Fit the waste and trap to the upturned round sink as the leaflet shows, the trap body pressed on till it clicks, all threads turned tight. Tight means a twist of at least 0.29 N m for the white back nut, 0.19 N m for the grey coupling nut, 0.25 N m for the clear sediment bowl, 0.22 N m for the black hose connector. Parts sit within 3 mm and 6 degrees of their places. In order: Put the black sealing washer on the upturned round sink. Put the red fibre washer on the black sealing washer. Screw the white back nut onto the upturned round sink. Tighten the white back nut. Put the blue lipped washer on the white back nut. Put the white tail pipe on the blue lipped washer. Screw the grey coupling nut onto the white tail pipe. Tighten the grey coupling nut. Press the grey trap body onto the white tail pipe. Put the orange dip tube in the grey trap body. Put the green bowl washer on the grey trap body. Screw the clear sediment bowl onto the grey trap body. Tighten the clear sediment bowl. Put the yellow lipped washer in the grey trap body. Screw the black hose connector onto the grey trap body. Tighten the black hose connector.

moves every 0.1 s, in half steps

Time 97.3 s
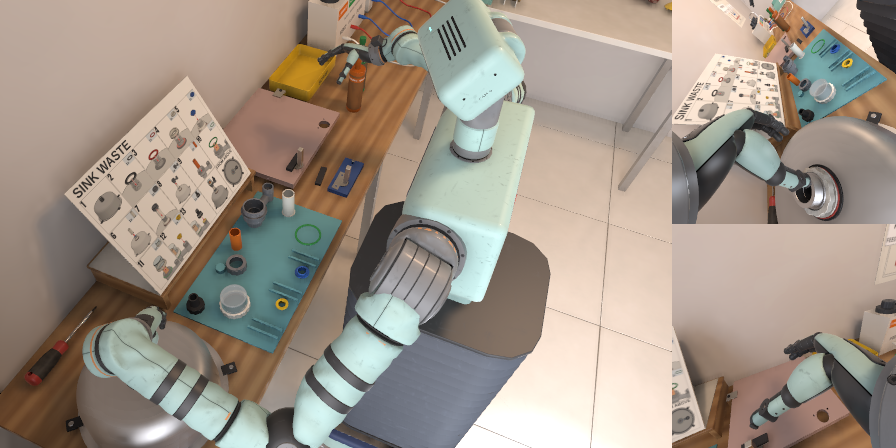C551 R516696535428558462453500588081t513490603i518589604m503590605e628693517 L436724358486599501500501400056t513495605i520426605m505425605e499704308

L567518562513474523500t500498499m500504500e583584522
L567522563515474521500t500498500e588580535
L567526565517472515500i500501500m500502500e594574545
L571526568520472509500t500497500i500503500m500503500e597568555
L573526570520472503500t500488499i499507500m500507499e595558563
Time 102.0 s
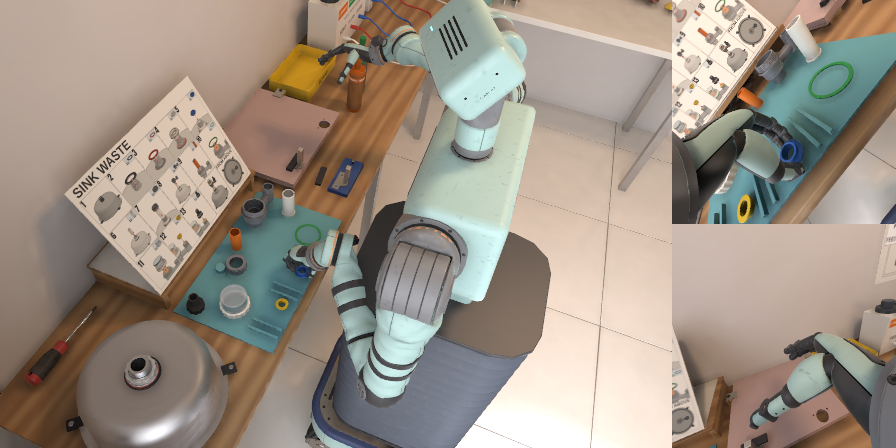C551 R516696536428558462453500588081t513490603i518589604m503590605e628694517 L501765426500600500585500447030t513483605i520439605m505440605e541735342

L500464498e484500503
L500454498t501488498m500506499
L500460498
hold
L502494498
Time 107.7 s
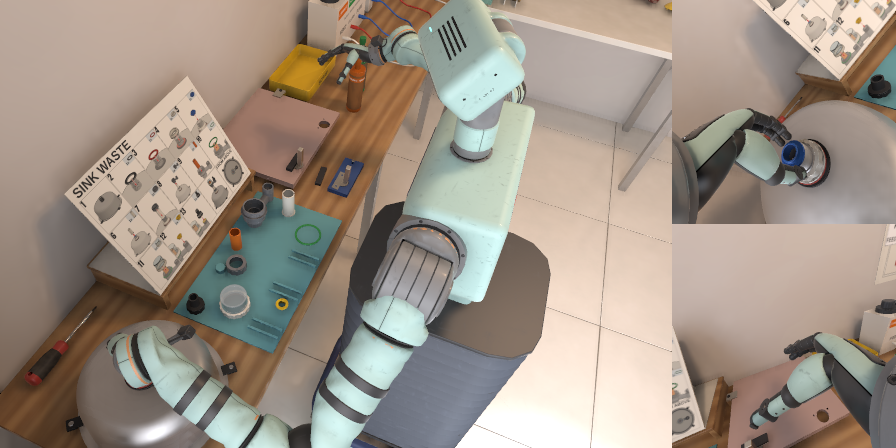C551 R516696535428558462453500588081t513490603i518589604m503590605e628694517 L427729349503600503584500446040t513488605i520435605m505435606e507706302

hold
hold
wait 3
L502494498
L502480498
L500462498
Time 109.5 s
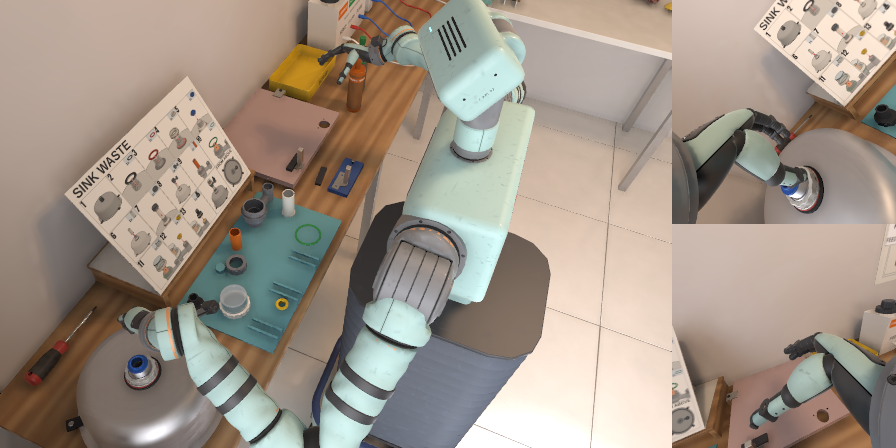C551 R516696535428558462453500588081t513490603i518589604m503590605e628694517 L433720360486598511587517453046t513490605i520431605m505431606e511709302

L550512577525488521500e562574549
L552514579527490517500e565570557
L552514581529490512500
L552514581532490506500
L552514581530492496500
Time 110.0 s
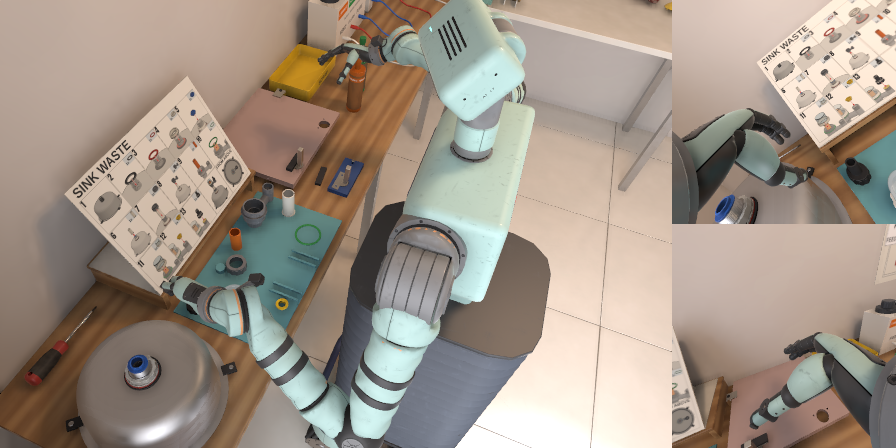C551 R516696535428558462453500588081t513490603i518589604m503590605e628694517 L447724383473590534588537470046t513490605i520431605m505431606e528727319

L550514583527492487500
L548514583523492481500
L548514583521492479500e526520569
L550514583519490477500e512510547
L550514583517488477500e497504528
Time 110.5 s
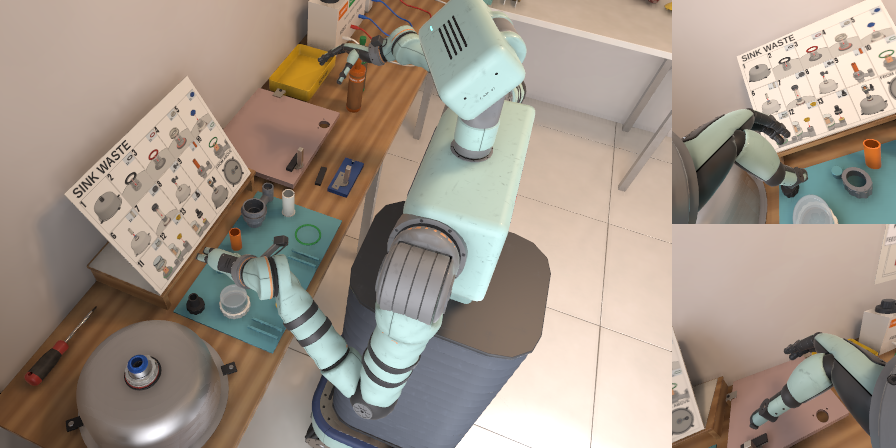C551 R516696536428558462453500588081t513490603i518589604m503590605e628693517 L460729408486585551596525486046t513490605i520431605m505431606e536734337

L550514581515488479500e489504525
L550512581513488481500e486502529
L548514583511488481500e484502537
L548512583507486482500e480500545
L550514583505486484500e477500549
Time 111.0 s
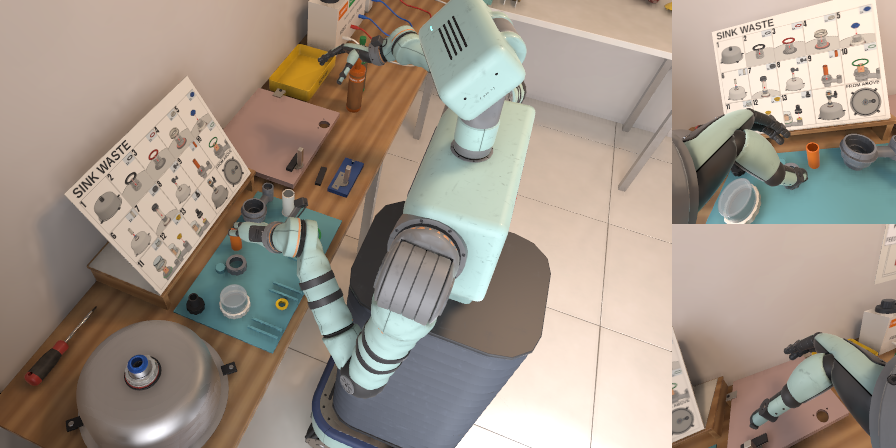C551 R516696536428558462453500588081t513490603i518589604m503590605e628694517 L474733432493582557600508501046t513490605i520431605m505431606e533735347

L552512583505486486500e477496553
L552512583505484488500e477494557
L550514583506484492500e489492564
L550514583508484496500e509494565
L550514581510484499500e501490560
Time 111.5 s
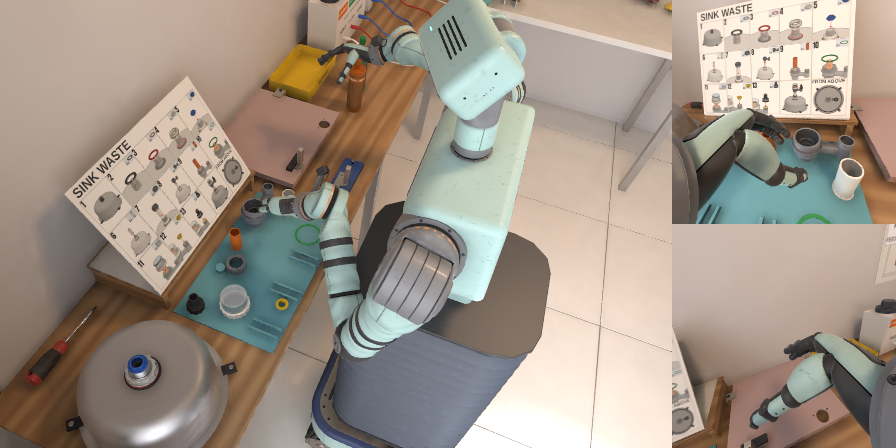C551 R516696536428558462453500588081t513490603i518589604m503590605e628694517 L488738456489579561599500517046t513490605i520431605m505431606e530733364

L540520570510488499500e480486547
L525524555508492500500e470484535
L511514529e479490519
L502502506
hold
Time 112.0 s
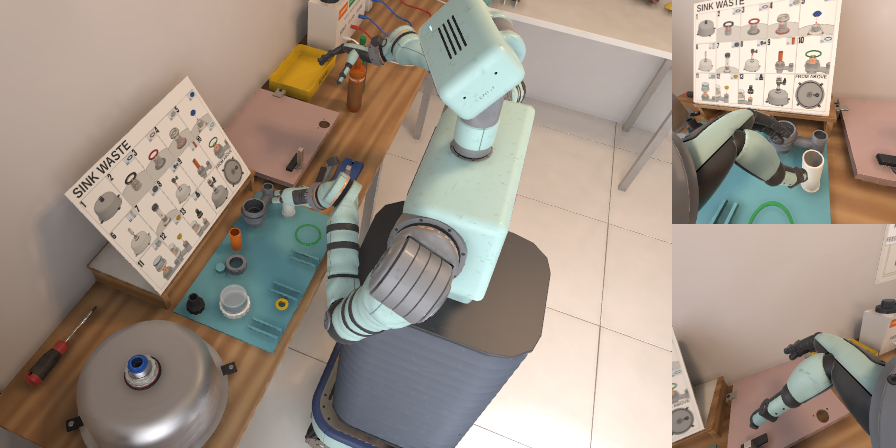C551 R516696536428558462453500588081t513490603i518589604m503590605e628694517 L492742466486576563598500522046t513490605i520431605m505431606e525730372

hold
L501516510e484494507
L499534526e469486516
L494538530498500500500e465482524
L495534528e467480524
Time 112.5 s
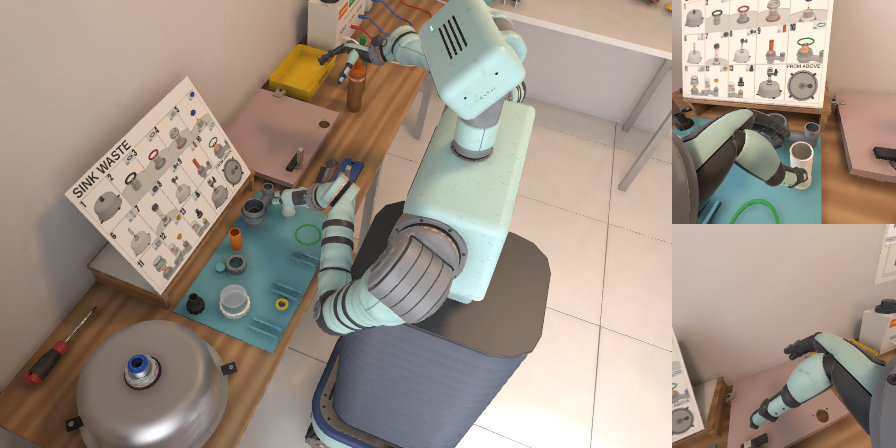C551 R516696536428558462453500588081t513490603i518589604m503590605e628694517 L491750472485577563598500522046t513490605i520431605m505431606e520728375

L497526520e473484521
L499516512e481488515
L500506504
L500498500
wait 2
Lt500495500i500505500m500506499
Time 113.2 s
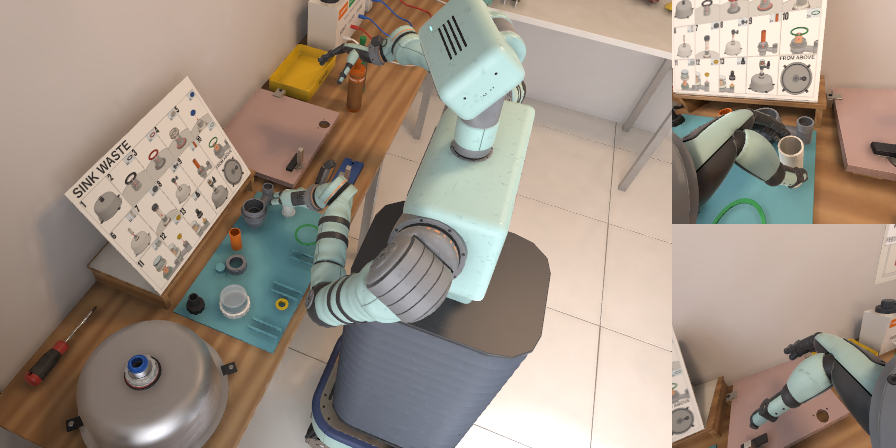C551 R516696536428558462453500588081t513490603i518589604m503590605e628694517 L491753475486577563598500522046t513490605i520431605m505431606e515725378

hold
Lt500495500i500505500m500506500
Lt500496500i500505500m500505500
Lt500496500i500505500m500505500
Lt500496500i500505500m500505500
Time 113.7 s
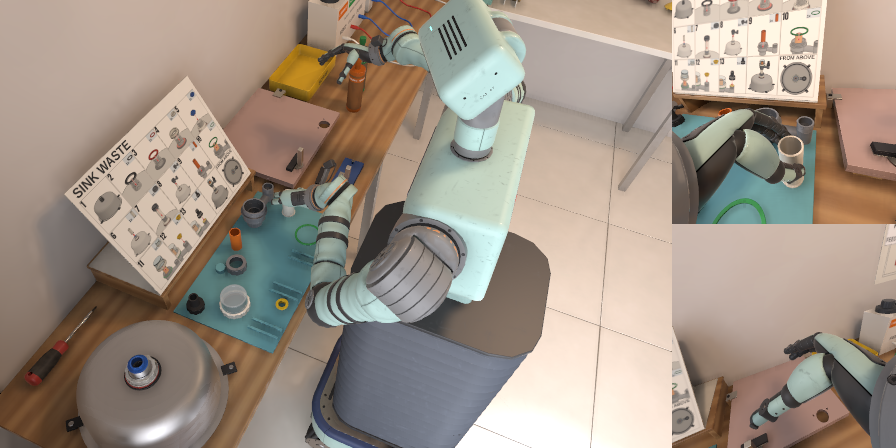C551 R516696536428558462453500588081t513490603i518589604m503590605e628694517 L491753475486577563598500522032t513484605i520438605m505439605e515725378

Lt500496500i500505500m500505500
Lt500495500i500505500m500501500
Lt500500499i500503500m500499500
Lt500493499i499503499m500503499
Lt501487497i499505498m500507498
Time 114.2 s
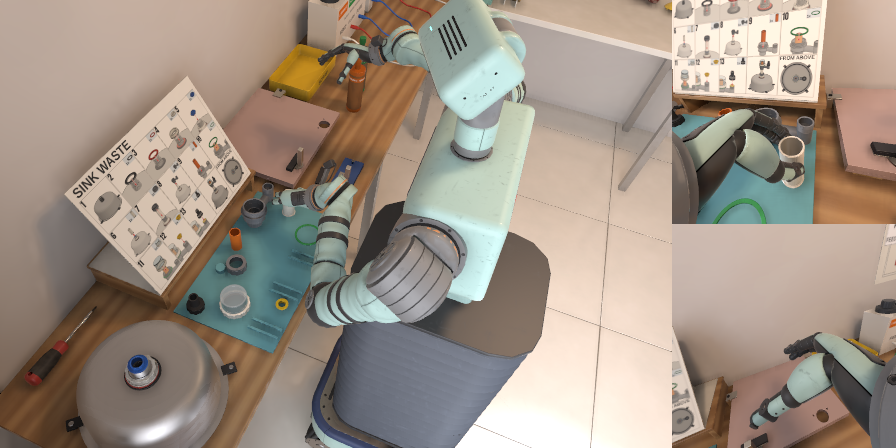C551 R516696536428558462453500588081t513490603i518589604m503590605e628694517 L491753475486577563598500522029t513483605i521442606m505441606e515725378

Lt502482496i499508498m500509497
L502490498i499508498
L502478498m499508497e484492503
L500464498i498509498e472486507
L500454498t501483496e474484509
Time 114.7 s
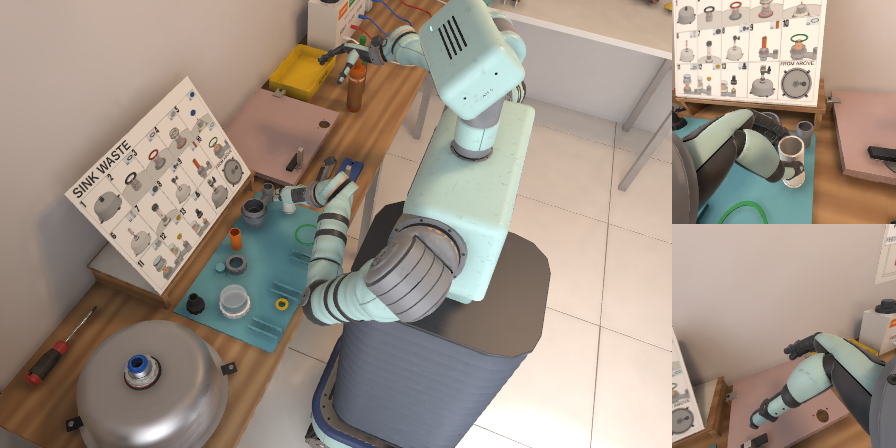C551 R516696536428558462453500588081t513490603i518589604m503590605e628694517 L491749475486577563598500522026t513481604i520442605m505443605e512724379

L500460498e482488507
L500478498
hold
hold
hold
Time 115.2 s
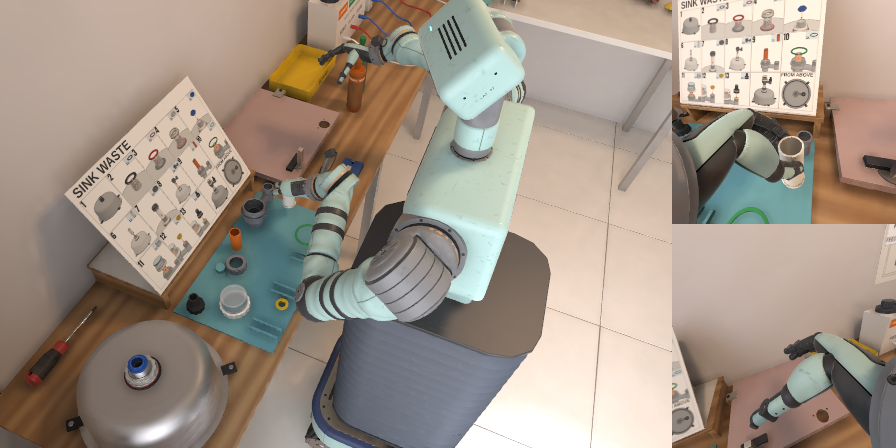C551 R516696536428558462453500588081t513490603i518589604m503590605e628694517 L491744475486577563598500522026t513481605i520443605m505443605e510722379

L484486463500494498500
L466476428498486498500e500518454
L458472412498482500500e501518446
L455470408498482500500e505518446
L453468407496480500500e507516448
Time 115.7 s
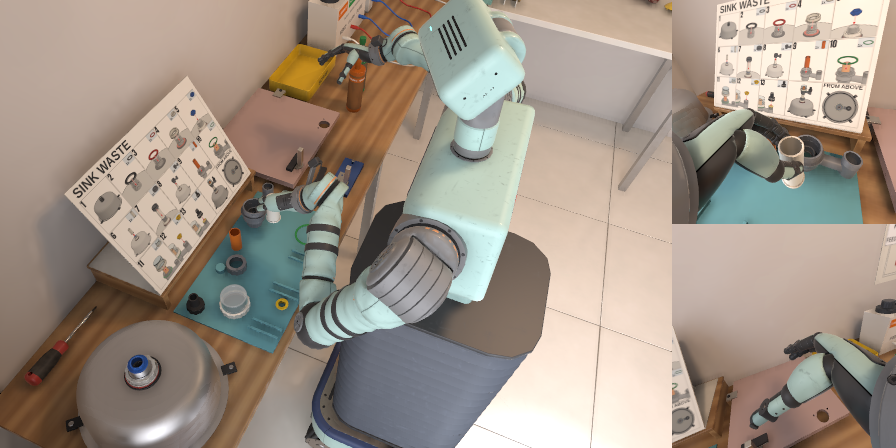C551 R516696535428558462453500588081t513490603i518589604m503590605e628694517 L480738455479578559594499535026t513481605i520443605m505443605e510726367

L453468407496480500500e508514452
L453470407496480500500e510512452
L453470405496480500500e510510454
L453468405496480500500e510506458
L453468405496480500500e508504462
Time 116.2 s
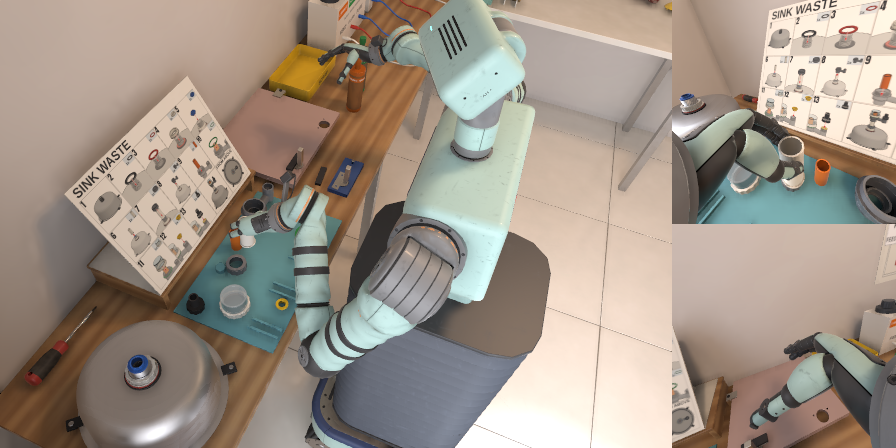C551 R516696536428558462453500588081t513490603i518589604m503590605e628693517 L467729429470580552586499551026t513481605i520443605m505443605e513729354

L453468405496480500500e518508471
L453468405498480500500e525512479
L453468405498480500500e517506481
L453470405496478500500e503500478
L453470405496478500500e497496480
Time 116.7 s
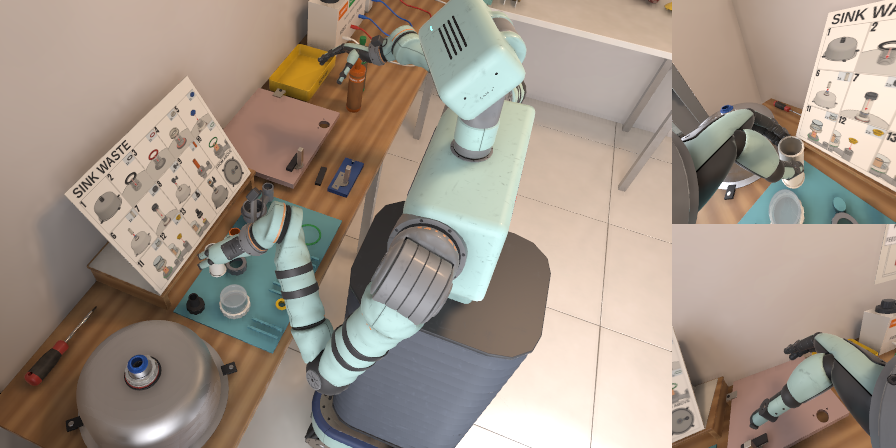C551 R516696536428558462453500588081t513490603i518589604m503590605e628693517 L454721403462581544575499566026t513481605i520443605m505443605e516730347

L453468405496480500500e493496482
L453468405498480500500e489496483
L453468405498480498500e485494485
L453468405496480498500e481490487
L453466405496480500500e477488485
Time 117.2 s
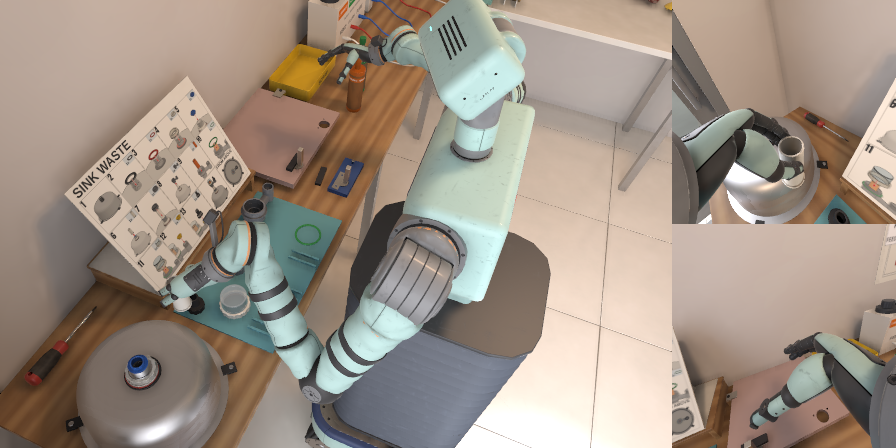C551 R516696536428558462453500588081t513490603i518589604m503590605e628694517 L442714380457583536564499577026t513481605i520443605m505443605e513729342

L453468405498480500500e473486485
L453470405498480498500e471482482
L453472405496480498500t500483496m500507498e469480476
L455480410496482500500e474478467
L465506432498486500500e492486458
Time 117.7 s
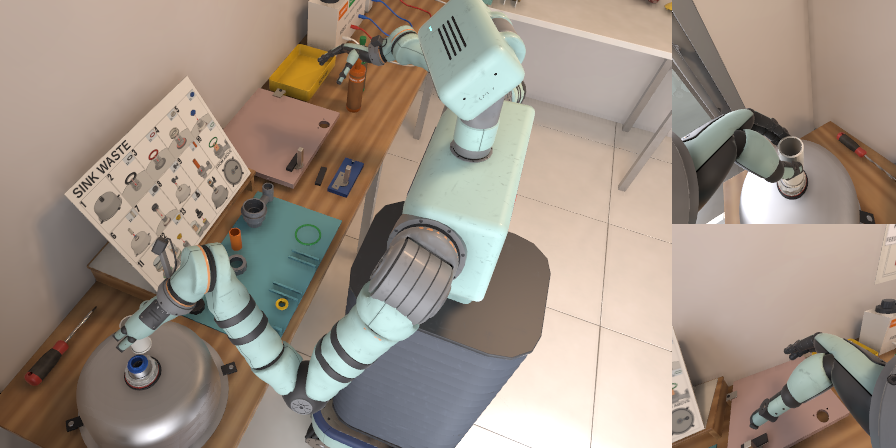C551 R516696536428558462453500588081t513490603i518589604m503590605e628694517 L428708353453584526548500587026t512481605i520443605m505442605e506724336

L478526455
L491520476500496500500
hold
hold
L502498500
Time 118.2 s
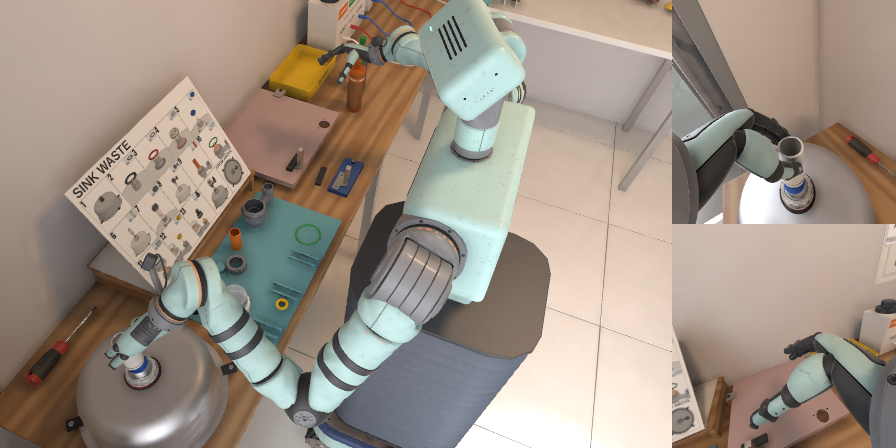C551 R516696535428558462453500588081t513490603i518589604m503590605e628693517 L426711349452584525546500589026t511481605i520443605m505442605e507723330

hold
hold
L500504498
L500510500500500498500
L502508500
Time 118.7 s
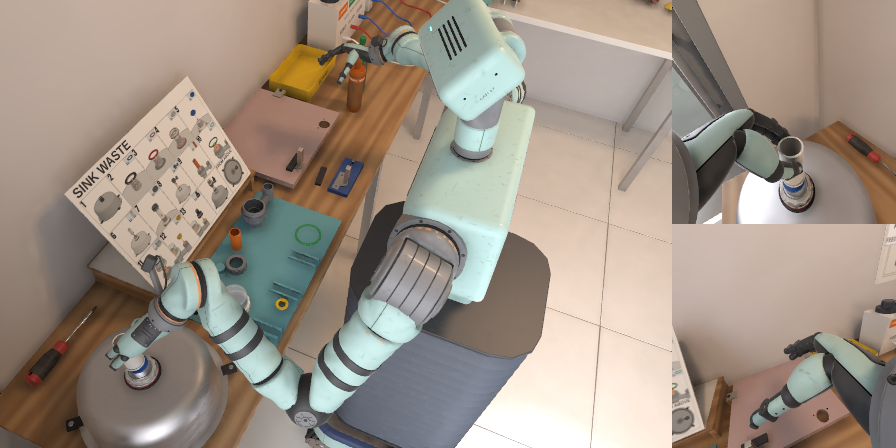C551 R516696535428558462453500588081t513490603i518589604m503590605e628693517 L426713349453585525546500589026t511481605i520443605m505442605e507723330

L504506498
L504504496502500502500t503483496
L504502496504500504500
L508502494506500508500
L510502495505500512500
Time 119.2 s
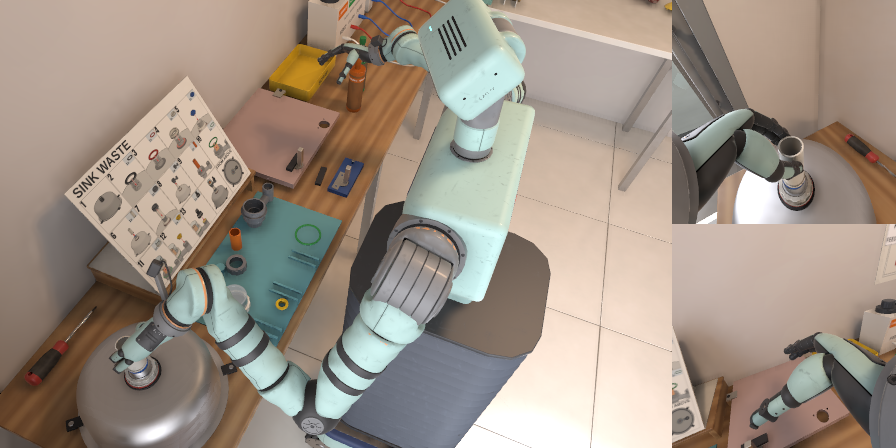C551 R516696535428558462453500588081t513490603i518589604m503590605e628693517 L427715348449582527546500589026t512481605i520442605m505442605e510724327

L508502494505500512500
L506502496505500510500e519498473
L504502498
L502500498
hold
hold
